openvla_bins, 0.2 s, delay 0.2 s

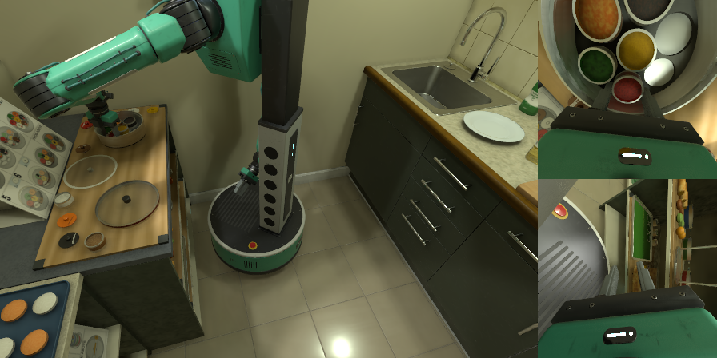R -155 67 1467, -56 83 -6, -46 -37 -81, 34. L -665 -178 1211, -2 71 71, 96 20 -17, 53. Base. Camera 1613, 2 -70 -71

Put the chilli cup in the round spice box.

128 128 128 128 128 128 80 128 128 128 128 128 128 157 128 128 128
